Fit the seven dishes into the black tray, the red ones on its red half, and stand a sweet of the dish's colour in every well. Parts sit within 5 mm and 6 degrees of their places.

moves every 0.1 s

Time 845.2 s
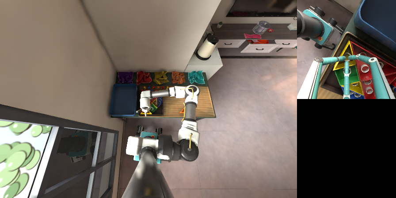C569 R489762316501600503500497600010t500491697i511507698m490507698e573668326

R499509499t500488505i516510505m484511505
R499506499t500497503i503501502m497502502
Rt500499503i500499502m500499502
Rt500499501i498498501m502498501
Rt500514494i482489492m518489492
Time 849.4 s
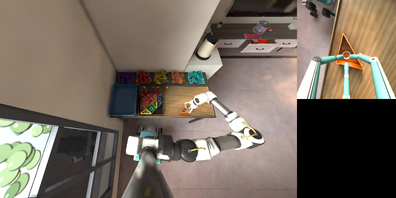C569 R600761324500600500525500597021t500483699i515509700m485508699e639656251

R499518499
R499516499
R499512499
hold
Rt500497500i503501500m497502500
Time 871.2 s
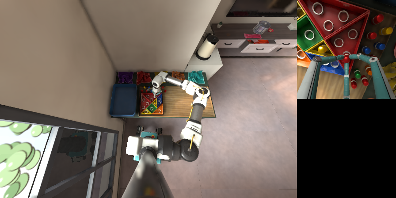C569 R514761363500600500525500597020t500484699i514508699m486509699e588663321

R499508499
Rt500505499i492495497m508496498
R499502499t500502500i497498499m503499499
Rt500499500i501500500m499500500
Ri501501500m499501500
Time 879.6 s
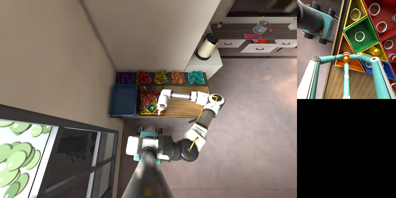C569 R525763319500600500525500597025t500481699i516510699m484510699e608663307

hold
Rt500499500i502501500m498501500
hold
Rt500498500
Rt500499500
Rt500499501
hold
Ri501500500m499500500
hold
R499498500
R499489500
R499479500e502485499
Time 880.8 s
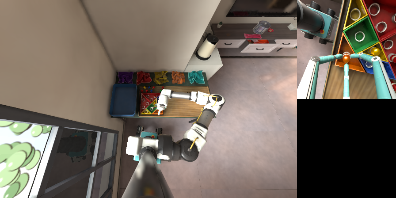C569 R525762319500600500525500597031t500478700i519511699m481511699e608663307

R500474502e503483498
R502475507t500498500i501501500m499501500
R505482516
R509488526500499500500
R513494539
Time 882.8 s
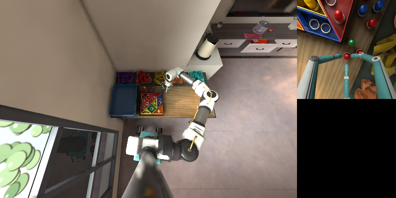C569 R544760379499600499520501598034t500476700i520512699m480512699e599662314

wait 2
R499502499
R498506500501500499500
R498513500
R498516500t500503500i498499500m502499500
R498515499t500509500i493496500m507496500
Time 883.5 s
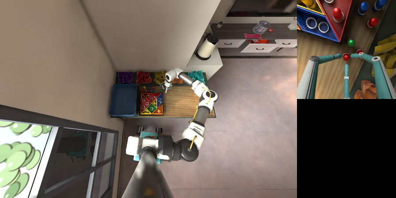C569 R544763380500600500520500598033t500477700i520512699m480512699e599664314

R499511499t500502500i499499500m501499500
Rt500506498i493496498m507496498
R499502499t500509497i489494496m511494496
hold
Rt500508498i490494497
Rm510494497
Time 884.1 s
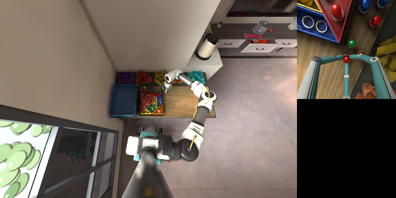C569 R544766380500600500520500598021t500484699i515509699m485509698e598665314

R499498499
R499494499
R499488499
R499476500
R499467499
R496461497
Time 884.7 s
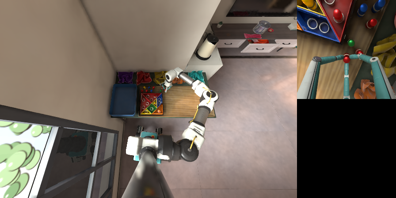C569 R544760380500600500520500598021t500484699i515509699m486509699e599663314

R493461494
R484468489
R476476482
R464486474499501500500
R454492466e490494507
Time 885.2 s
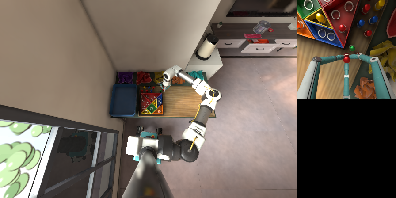C569 R538750375500600500520500598021t500484699i515509699m486509699e600657314

R444496459499502500500e485495510
R438498454
R435498452499502500500
R434499451
R436500452500502500500
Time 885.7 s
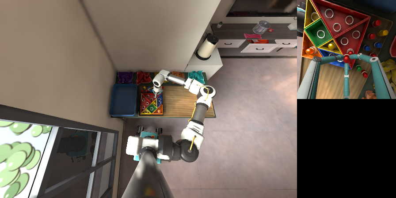C569 R513749357501600500523500597021t500484699i515509699m486509699e592656319

R438503453500502501500
R444506457
R452509464
R464509473
R474508480499501500500
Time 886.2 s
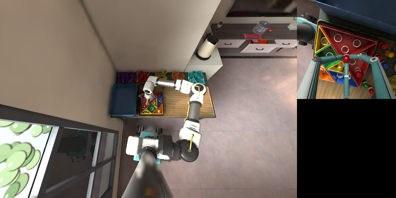C569 R494752342500600500524500597021t500484699i515509699m486509699e580658325

R485505488
R492503493
hold
hold
hold
R499502500501500500500
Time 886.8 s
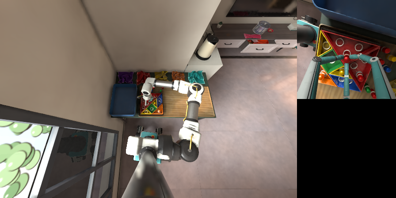C569 R492754340500600499525501597021t500484699i515509699m486509699e577660326

R499506500
R499512499
R499516499501500500500
R499517499
R499516499
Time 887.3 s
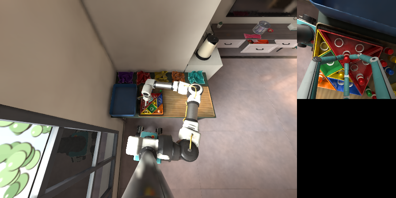C569 R492759340500600500525500597021t500484699i515509699m486509699e576662326

R499514499
R499511499t500506499i489494497m510495497
R499508500
Rt500505499i492496498m508496498
R499502499t500502499i498499499m503499499
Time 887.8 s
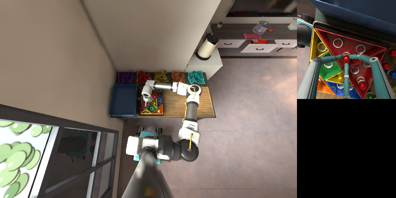C569 R492763340500600500525500597021t500483699i515509699m485509699e576665326

Rt500500499i501500500m499500500
Rt500499500i501501500m499501500
Rt500498500i502501500m498501500
Rt500498500
hold
Rt500498500m499500500
Ri501500500m499501500
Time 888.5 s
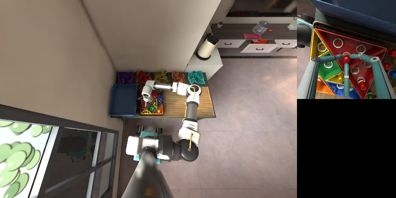C569 R492763340500600500525500597027t500480699i518510699m483510699e576665326

Rt500498500m498501500
hold
Ri501501500
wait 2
R499489499
R499480500
R499474503500501500500
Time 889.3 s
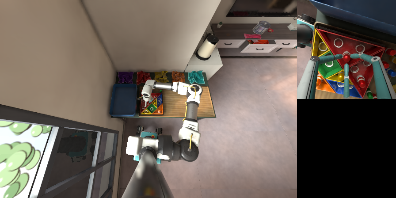C569 R492760340500600500525500597031t500478699i519511699m481511699e576664326

R499476507500503499500t500498500i501501500m499500500
R499482517500507499500
R498489527500512500500e496493502
R497494541500518500500
R497497553500523500500
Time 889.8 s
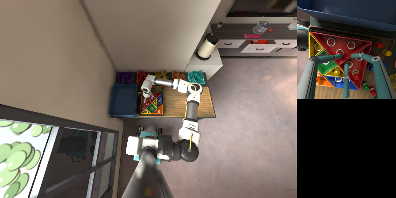C569 R491754350500600500538500593034t500476699i520512699m480511699e575660326

R497501563500527500500
R497504566500528500500
R497509562500527500500
R497512554500523500500
R498514541501518500500
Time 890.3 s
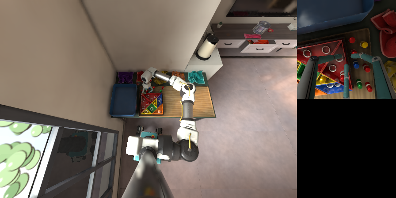C569 R490757373500600498567501574034t500476699i520512699m480511699e565663328

R499512529501513500500
R499508516
hold
hold
hold
hold
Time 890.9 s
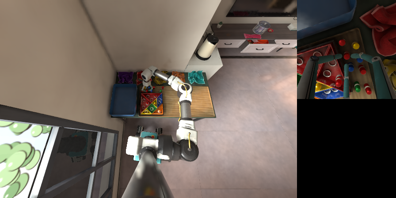C569 R490760379500600499573501568034t500476699i520512699m480511699e561666329

R499503500501500500500
R498507500
R498513500501500499500
R498516500t500501500i498498500m502499500
R499515499t500507500i493495500m507496500
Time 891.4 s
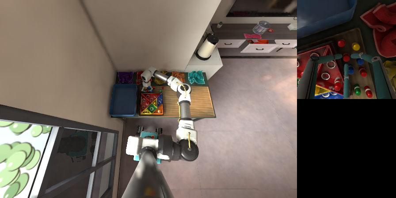C569 R490764380500600500573500568032t500477699i519511699m481511699e560668329

R499511499t500511500i491494500m509495500
Ri496498500m504498500
Rt500499500
Rt500503498i493496497m507496497
Rt500506497i488492495m512493495
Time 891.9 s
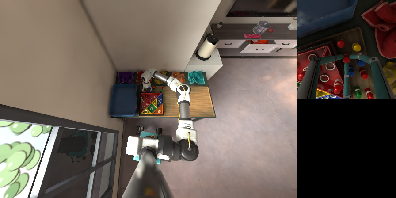C569 R490766380501600500573500568022t500482699i515509700m485509699e559669329

Rt500508498i489493496m511493496
R499499499m510494497
R499495499i490494497
R499490499
R499481499
R499473499
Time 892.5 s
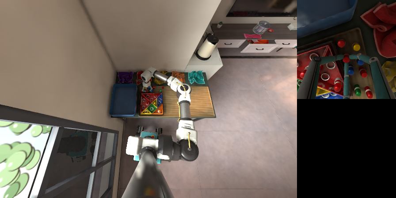C569 R490763379501600500573499568020t500483699i514508699m486508699e559668329

R500469496500497500500
R501469492500492500500
R503474483500482500500
R504482473500472500500
R506490464499463500500
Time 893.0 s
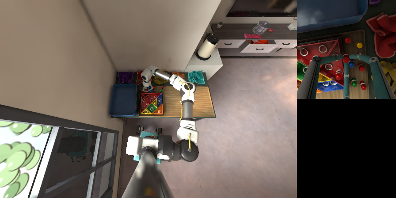C569 R491754374500600501559499581020t500483699i514508699m486508699e565662329

R506496460499459500500
R506500464499463500500
R504501472499471500500
R502500482499482500500
hold
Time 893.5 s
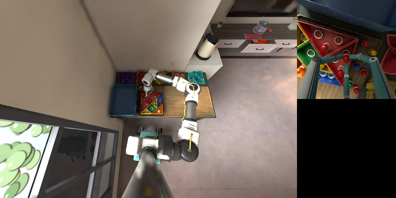C569 R493754363500600500521500598020t500483699i514508699m486508699e572661327

hold
hold
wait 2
R499502500
R498505500501500500500
R498511500
